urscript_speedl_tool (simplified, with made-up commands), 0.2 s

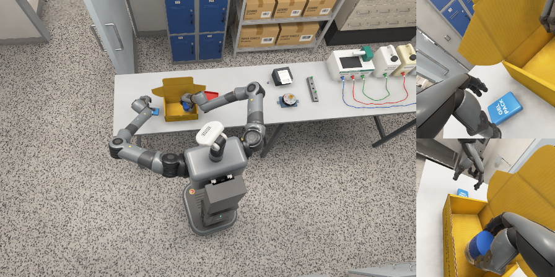R -93 1643 910, 0 100 -1, -78 1 63, 48, tips 16 15 123, 27 80 125, 6 80 125, -14 43 57. L -359 1653 900, -2 100 -2, -3 -2 -100, 80, tips 17 2 124, 28 -95 125, 6 -95 125, -13 -41 66. Base. Camera 2639, 3 93 38, 100 -3 0

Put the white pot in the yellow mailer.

right: speedl(in_tool([0.003, 0.001, 0.115, 0.00, 0.00, 0.00]), a=5)
right: rq_move(166)
right: set_thumb([0.000, 0.000, 0.000])
right: set_index([0.000, 0.006, -0.004])
right: set_middle([0.000, 0.000, 0.000])
right: set_ring([0.000, 0.000, 0.000])
left: speedl(in_tool([0.000, 0.000, 0.000, 0.00, 0.00, 0.00]), a=5)
left: rq_move(42)
left: set_thumb([0.000, 0.000, 0.000])
left: set_index([0.000, 0.000, 0.000])
left: set_middle([0.000, 0.000, 0.000])
left: set_ring([0.000, 0.000, 0.000])
set_base([0.000, 0.000, 0.00])
